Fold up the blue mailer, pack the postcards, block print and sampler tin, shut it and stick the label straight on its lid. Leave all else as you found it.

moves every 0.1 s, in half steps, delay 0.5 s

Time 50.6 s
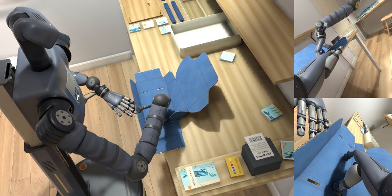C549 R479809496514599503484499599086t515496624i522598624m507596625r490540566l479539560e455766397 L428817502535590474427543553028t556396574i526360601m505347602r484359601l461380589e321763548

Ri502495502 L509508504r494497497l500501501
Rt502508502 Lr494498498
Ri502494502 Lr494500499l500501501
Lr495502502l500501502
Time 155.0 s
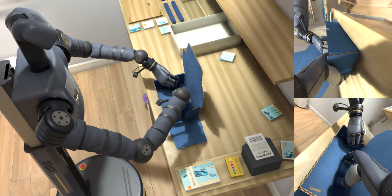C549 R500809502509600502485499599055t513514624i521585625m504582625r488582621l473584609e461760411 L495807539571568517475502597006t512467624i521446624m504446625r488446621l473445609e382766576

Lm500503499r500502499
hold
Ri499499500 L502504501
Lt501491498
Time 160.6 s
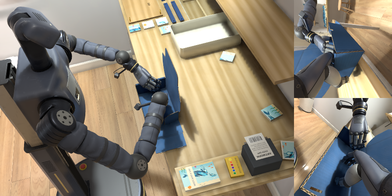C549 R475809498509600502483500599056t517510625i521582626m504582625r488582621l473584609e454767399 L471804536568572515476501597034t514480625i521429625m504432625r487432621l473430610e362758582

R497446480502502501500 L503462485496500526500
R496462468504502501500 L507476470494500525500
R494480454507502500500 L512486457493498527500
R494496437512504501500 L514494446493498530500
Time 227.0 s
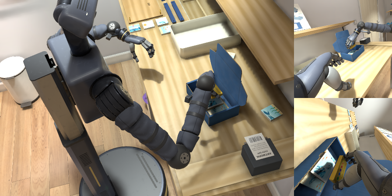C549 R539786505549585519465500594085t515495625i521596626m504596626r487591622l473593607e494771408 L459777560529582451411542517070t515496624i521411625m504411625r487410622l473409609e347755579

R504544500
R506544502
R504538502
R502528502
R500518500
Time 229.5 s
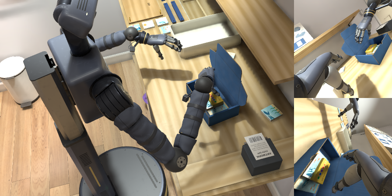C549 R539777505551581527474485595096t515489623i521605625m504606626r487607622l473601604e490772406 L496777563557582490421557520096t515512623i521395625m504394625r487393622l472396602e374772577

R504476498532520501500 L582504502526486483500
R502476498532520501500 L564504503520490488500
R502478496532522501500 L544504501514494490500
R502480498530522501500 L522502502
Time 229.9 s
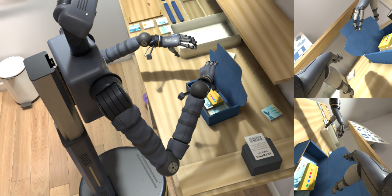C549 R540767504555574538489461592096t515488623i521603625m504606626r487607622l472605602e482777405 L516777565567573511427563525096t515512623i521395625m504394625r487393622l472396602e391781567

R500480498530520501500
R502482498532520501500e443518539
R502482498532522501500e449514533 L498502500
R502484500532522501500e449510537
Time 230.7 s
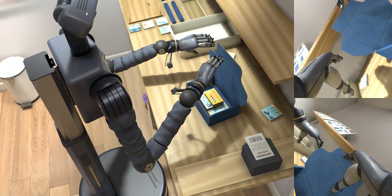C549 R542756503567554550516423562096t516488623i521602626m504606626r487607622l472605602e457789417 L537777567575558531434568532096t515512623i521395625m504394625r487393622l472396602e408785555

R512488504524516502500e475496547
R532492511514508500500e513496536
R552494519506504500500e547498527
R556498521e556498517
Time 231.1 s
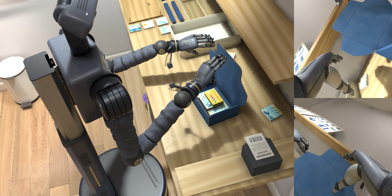C549 R543752503575543551525411538096t516488623i521602626m504606626r487607622l472605602e445790428 L537777567575558531434568532096t515512623i521395625m504394625r487393622l472396602e408785555

R546498517e550498509
R526498509e530498503
hold
hold
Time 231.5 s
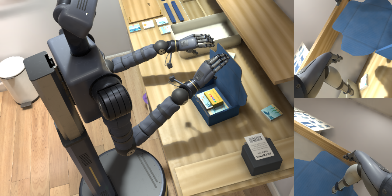C549 R547750504580535549529406519096t516488623i521602626m504606626r487607622l472605602e440790439 L537777567575558531434568532096t515512623i521395625m504394625r487393622l472396602e408785555

hold
hold
hold
hold
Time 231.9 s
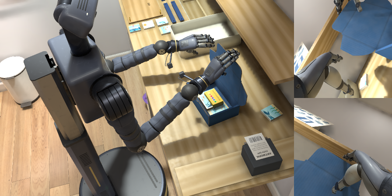C549 R556749508580534549529406518096t516488623i521602626m504606626r487607622l472605602e450789441 L537778567575559531434568532096t515512623i521395625m504394625r487393622l472396602e408785555

L498498500
hold
hold
hold
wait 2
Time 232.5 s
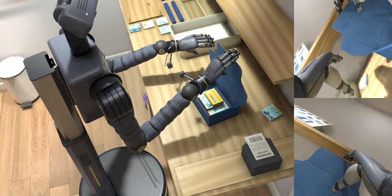C549 R556749508580534549529406518096t516488623i521602626m504606626r487607622l472605602e450789442 L537777567575558531434568532096t515512623i521395625m504394625r487393622l472396602e408785555

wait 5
R500512500
R498524502
R494522500e492502488
R488516496e490502484
R474516489i500503499e474504479
R458520483498500504500i500502499e457504473
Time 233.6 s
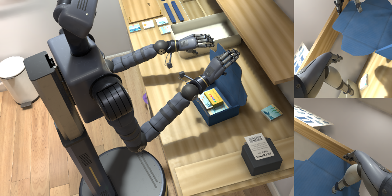C549 R556749508580534549529406518096t516488623i521602626m504606626r487607622l472605602e450789442 L537777567575558531434568532096t515512623i521395625m504394625r487393622l472396602e408785555

R446528479494500510500e449502465
R444538477490500514500e449500459
R454552481488500518500i500495502e459500457 L502500500500498500500
R468564487486500522500i500491504e471498459 L504502500
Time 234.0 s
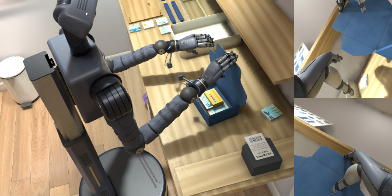C549 R554753507581534549529406517096t516488623i521605624m504606626r487607622l472605602e448790439 L537777567575558531434568532096t515512623i521395625m504394625r487393622l472396602e408785555

R486580492485500526500i500486506l500498501e483498466
R500588498483500528500i500483507m500499500r500496501l500497502e496498476
R508564502486500524500i500486505m500497500e510500486
R506542502490500518500m500496500e516502492
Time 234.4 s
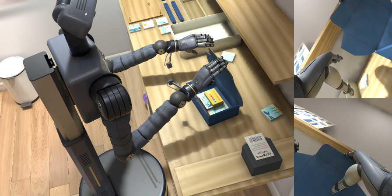C549 R542757503579540548534408520096t515488623i521615620m504606626r487608621l472605602e438790432 L536777567575558531434568532096t515512623i521395625m504394625r487393622l472396602e408785555

R500510498496500504500i500493502e506500496
R492484496502500494500m500496501e490498500
R484464494506500490500i500497501r500501500l500501500e478496500
R476458490508500488500i499499500m500500501e474496499
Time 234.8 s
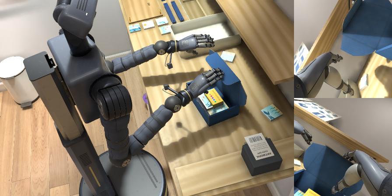C549 R538771501571555543547417529096t515488623i521606624m504609625r487607622l472603603e433790425 L537777567575558532433568531096t515512623i521395625m504394625r487393622l472396602e408785554

R478468486506500490500i499500500m500501500e478496492
R486480486502500494500i499501500m500501500e488498486
R494492482498500496500i500504499e500498478
R502504478494500498500i500503499e505498468
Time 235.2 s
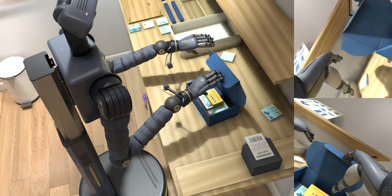C549 R537771500571556543548417529096t516488623i521601626m504605625r487606622l472604602e434790424 L537777567575558532434568531096t515512623i521395625m504394625r487393622l472396602e408785554

R507514466490498496500i500503499e513496452
R513524450486496496500
R521534430482496496500
R530540415478496496500
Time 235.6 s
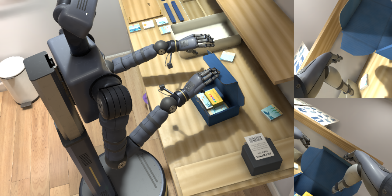C549 R533764498574550545542413526096t516488623i521601626m504606626r487607622l473603603e429789423 L537777567575558532434568531096t515512623i521395625m504394625r487393622l472396602e408785554

R540540409474494495500i500499500
R550532411474494495500
R564522417478496496500
R575510425480498496500
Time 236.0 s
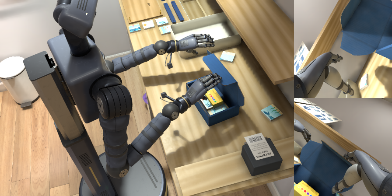C549 R535768489575551542539415535096t516488623i521606624m504606626r487607622l473603603e432788412 L537777567575558532434568531096t515512623i521395625m504394625r487393622l472396602e408785554

R581504434480498496500
R585504448480496496500
R592504474484496496500
R592502500488498496500
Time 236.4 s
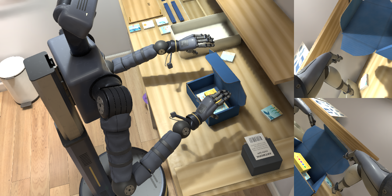C549 R545776469576555535534421552096t515488623i521602625m504606626r487607622l473603603e441779388 L537777566575558532434568531096t515512623i521395625m504394625r487393622l472396602e408785554

R574500513492500498500
R550498513
R524498510498500500500
R506500504
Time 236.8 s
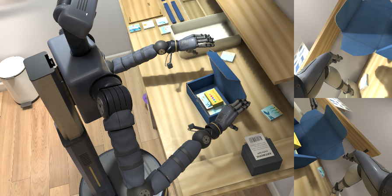C549 R563777456576558529530429564096t515488623i521601626m504606626r487607622l473603603e458767373 L537777566575558532434568531096t515512623i521395625m504394625r487393622l472396602e408785554

hold
hold
hold
hold
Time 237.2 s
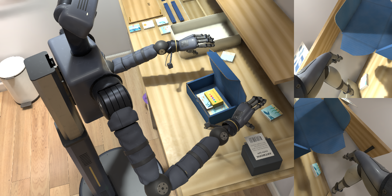C549 R578777458577558526529432567096t515488623i521601626m504606626r487607622l473603603e474763375 L537777567575558532433568531096t515512623i521395625m504394625r487393622l472396602e408785554

hold
R498500502
hold
hold
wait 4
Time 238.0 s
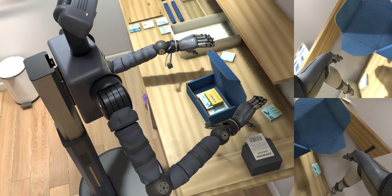C549 R578777458577559526529432567096t515488623i521601626m504606626r487607622l473603603e475763375 L537777567575558532434568531096t515512623i521395625m504394625r487393622l472396602e408785554

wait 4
Le496494518
Le493486538
Le493484546
Le495482544
Le495480544
Le497478542
Le499478542
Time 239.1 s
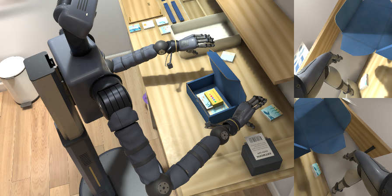C549 R578777458577559526529432567096t515488623i521601626m504606626r487607622l473603603e475763376 L537777566575558532433568531096t515512623i521395625m504394625r487393622l472396602e408785556

Le499478542
Le501476540
R500500502 L502500498e503476536
R504504510 L510504492
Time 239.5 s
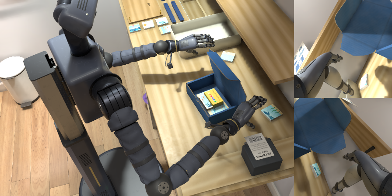C549 R578777458577559526529432567096t515488623i521601626m504606626r487607622l473603603e475763376 L537777567575558532433568531096t515512623i521395625m504394625r487393622l472396602e407781565

R506508520 L518506488
R507508526 L522508484500502500500
R502506524 L520506482
R496502522 L514504480
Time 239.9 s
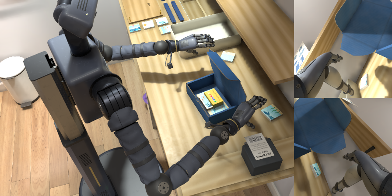C549 R578777458577559526529432567096t515488623i521601626m504606626r487607622l473603603e475763376 L537777567575558532434568531096t515512623i521395625m504394625r487393622l472396602e407776574

R486500516 L502500480
R474500507 L486500478
R460500503i501505498 L471500471
R450500505i502507498 L463500461i502497499
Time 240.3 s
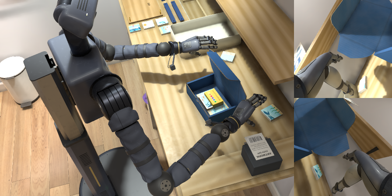C549 R579779462577559526529432567096t515488623i521601626m504606626r487607622l473603603e477765379 L541779564575558532434568532096t515512623i521395625m504394625r487393622l472396602e410775574

R446500509i502509497 L465500455i503496499
R448500515i502509497 L473502453i503495498
R454500521498502498500 L479502450502496500500i503496498
R459500529498508498500 L487502450502492500500i503496499
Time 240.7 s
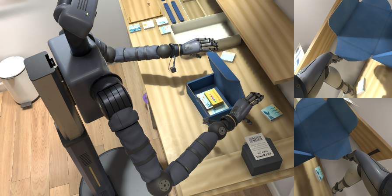C549 R576779465577559526529432567096t515488623i519600626m504606626r487607622l473603603e476767380 L540779560575558532434568531096t515512623i519397625m504394625r487393622l472396602e411777572

R463500531500512500500 L493500452502488502500e505524442
R475500527500514500500 L499500462502486502500e509518444
R484500520500512500500i501500500 L501500472500488500500
R490500512i501499500 L502500486i500499499
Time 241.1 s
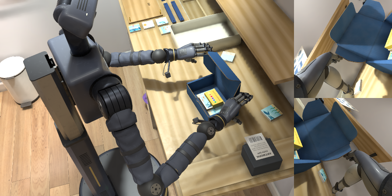C549 R565780467577558526529432567096t515488623i521607624m504606626r487607622l473603603e467770379 L533779551575558531434569531096t515512623i520396625m504394625r487393622l472396602e405780567

Ri502499500 L500500494
Li500497499
hold
hold
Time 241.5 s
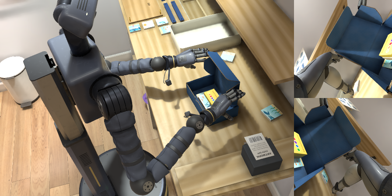C549 R558780472579558519535432564096t515488623i521609623m504606626r487607622l473603603e459778388 L532779543572558538431568525096t515512623i523393624m504394625r487393622l472396602e406785555

hold
R500500502i503503500 Li502499499
hold
Li502498499
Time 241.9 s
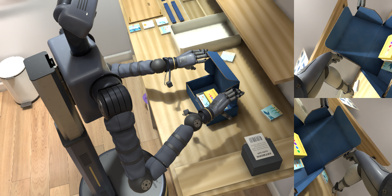C549 R558780473579558518536432564096t515488623i520605624m504606626r487607622l473603603e457780391 L532780542571559539431568524096t515512623i521393624m504394625r487393622l472396602e406786552

Ri503502499 Li501497499
Ri503501499 Li501498499
Rt500504501i501498501m500495500r500494500l500496502 L500496500t500490501i500509502m500505500r500505500l500504502
R502496502500498508500t500511502i500493502m500488500r500488500l500490505e526484479 L502492502494502504500t500483502i500517502m500512500r500512500l501509505
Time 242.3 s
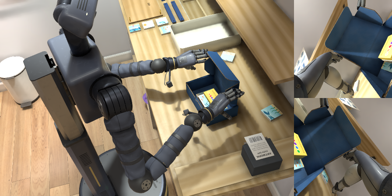C549 R558779473579558518536431563096t515488623i521606624m504606626r487607622l473603603e457780391 L532780542571558539431568524096t515512623i521395624m504394625r487393622l472396602e406786552

R504490500502496516500t500510501i500492501m500489500r500488500l500490505 L504490506488504510500t500485501i500515501m500512500r500511500
R510484498503496526500t499512500i500489500m500489500r500488500l500489503 L508484510480506516500t500488500i500510500m500512500r500511500l500506503
R514480496505496534500t499510500i500490500m500488500r500488500l500490502 L510480512474506523500t500490500i500503500m500512500r500511500l500508503
R514476496507496536500t500511500i500489500m500488500r500489500 L512478514472506525500t500495500i500504500m500511500r500512500l500509502
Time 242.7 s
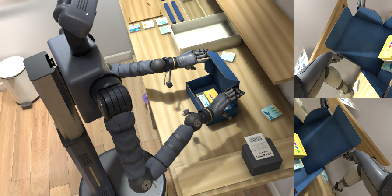C549 R558779473579558518536431563096t515488623i521605624m504606626r487607622l473603603e457780391 L532780542571559539431568524096t515512623i521396624m504394625r487393622l472396602e406786552

R514476496507494536500t500501500i501500500m500500499r500497500l499501500 L512476514472508525500t500496500m500505500r500505500l500508501
R514478496507494536500t501513499i500495499m500499499r500498500l499500500 L510476514472508525500i501503500m500503500r500504500l500505500
R516478494507496538500t502529496i500486499m500494499r500498500l500499500 L512478514470508525500t500495500i500501500
R516478496507496538500t503543489i499477497m500487498 L512480516470506525500t501484498i500507499m500505499
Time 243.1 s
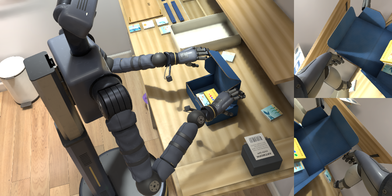C549 R559777473569569521544436563075t515502625i521593626m504591626r487591622l473588609e465775386 L533777543566569530425564518066t515493625i521414626m504410625r487408622l472405607e410783558

R516478496507494538500t503533489i500478496m500487498 L512480516470506525500t502474495i500513498m500508499
R516480496507494538500t498477503i500509501m500503501 L512480514470508525500t500505500i500499500m500499500
R516480496507496536500t497465508 L512480514472508525500
R514480496507496536500 L512480514472506523500
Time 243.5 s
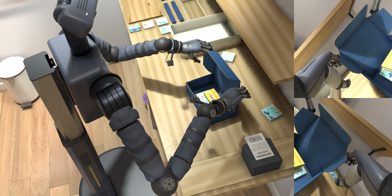C549 R561773472547584527558447562056t515514624i521584625m504585625r487584622l472585609e481761378 L535773545553584510415552511055t515488625i521418626m504418625r487417622l473416609e418775570

R516482498507496534500 L514482514472506521500
R524486504507496526500 L522486514478504516500
R530490509504498516500 L530490513486504512500
R534494515502500508500 L538494509494502506500
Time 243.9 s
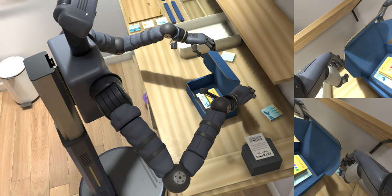C549 R564769471521592533569462562027t516532622i521572625m504577624r487582622l473584609e492749375 L537769547537592488407537505039t516477623i521423625m504422625r487418622l473416609e426767576

R532498521 L538496505
R519500526500500500500 L530500493
R505498526 L520500484
R490498522 L508498476
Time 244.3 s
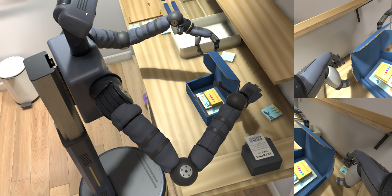C549 R568766471499593537574476563053t515513624i521581625m504581625r487582622l473584609e498745379 L541766550522593471403524504053t515487624i521419625m504419625r487418622l473416609e434760579

R482498518 L497498474
R470500517 L487500470
R464500517 L483500464
R465500527 L487500456
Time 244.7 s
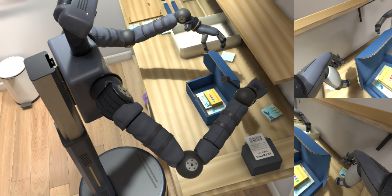C549 R573765476497593537575477563054t515513624i521581625m504581625r487582622l473584609e503747386 L548765549520593469403522504053t515487624i521419625m504419625r487418622l473416609e441756576

R467500535 L493502452
R471502529 L493502458500500498500
R474502517502500496500t502501500 L489502470500500496500
R472504505502500492500t503501500 L482502480502500492500
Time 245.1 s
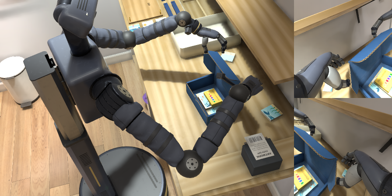C549 R568765480497593537575477562054t515513624i521581625m504581625r487582622l473584609e503748388 L547765543521593469403523504053t515487624i521419625m504419625r487418622l473416609e442757574

R470504495504500488500t504502500 L474504487504500488500t503500500
R470506491506500484500t504502501 L470508489506500484500t504500500
R470510491508500478500t504502501 L468512489508500478500t505500501
R466516489511500472500t504501501 L466516487509500472500
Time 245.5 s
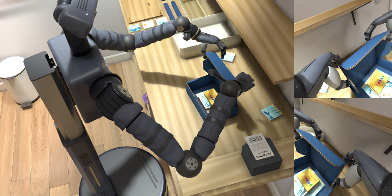C549 R562765486498593537574476562055t513511624i521581625m504581625r487582622l473584609e503750389 L545765535522593470403524504054t513488624i521419625m504419625r487418622l473416609e442760571

R460522489513500466500t504501500 L462522487511500466500t505500501
R460526489513500464500t504500500 L460526485511500464500
R460526489513500464500 L460528487511500464500
R462530489511500464500t503499500i501499500 L462532487511500464500t503500500
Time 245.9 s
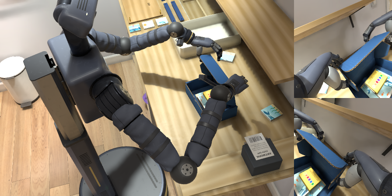C549 R556767485508591540571467562054t514512624i521581625m504581625r487582622l473584609e498751384 L540766532531591473406534505054t513488624i521419625m504419625r487418622l473416609e436765571

R466536489511500464500 L466534489513500464500
R470538489511502464500 L470538491513500464500
R476540490511502468500t502499500 L474538491511500466500t502500499
R482534494509500474500 L480532492509500472500
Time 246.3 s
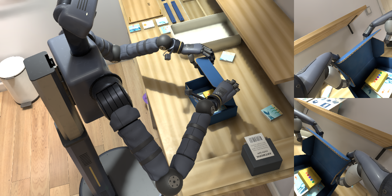C549 R549771483530582549560444558053t515514625i520582625m504581625r487582622l473584609e485756376 L533770529553582480417555509054t515488625i521419625m504419625r487418622l473416609e421774570

R488524496506500482500t501499500 L488522496506500482500t501500499
R494514496 L494514498502500492500t501500500
Ri500498500 Li501501500
R500502500500500500500t501500500
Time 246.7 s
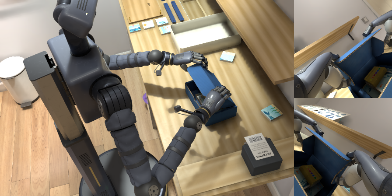C549 R542777481550567555542425552054t516513625i521582625m504581625r487582622l473584609e465768376 L527777527573567487435574515054t516488625i521418625m504419625r487418622l473416609e404782563

Lt501500500
R504502500t500494500i499503500m500505500r500505500l500505500 L500498502
R516506500498502504500t500493500i499504500 L500492508498500508500
R526508499498502508500i499504500 L500484514496500514500t500499500i500502499
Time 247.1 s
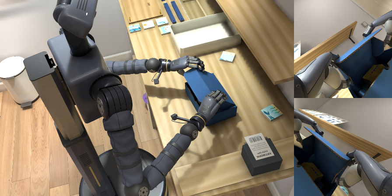C549 R540780480557559558534419549054t516512624i521582625m504581625r487582622l473584609e455773379 L525780526581558489444581518054t516488624i521418625m504419625r487418622l473416609e397785558

R520512502498500506500t501497500i500502500 L498480516494500516500t500499501
R508518502498500504500t501499500 L494476512494502516500i499501500
R502522502 L488470506496502516500i499499501
R500520502t501500500 L482464500496502518500
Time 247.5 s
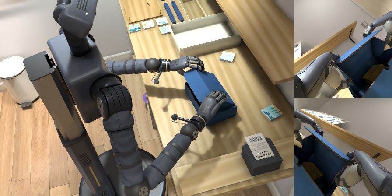C549 R541781480557559558534420549059t516509624i521583626m504584625r487585622l472588609e455773379 L524780527580559489443580517055t516488624i522418626m504419625r487418622l473416609e397785558

R500522502t500504500i500498500m500499500r500494500l500494500 L474450495496504522500
R502524502t501509500i500495500m500497500 L470444493497506526500
L478456488498504524500
Rt501500500i500498500m500499500r500499500 L490470482500502520500e542480517
